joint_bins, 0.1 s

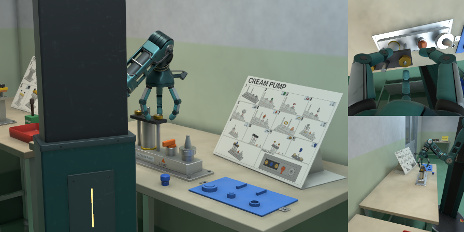R joints 82 8 123 36 -106 136, 189 -323 1017, 0 0 -100, -94 34 0, 67, tips 0 -42 152, 36 21 152, -37 21 152. Torso joints 802. Base. Camera -1422 312 1397, 90 -38 -22, -39 -92 0

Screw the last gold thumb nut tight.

128 128 128 128 128 128 103 128 129 128 127 127 128 129 127 128 128 128 128 128
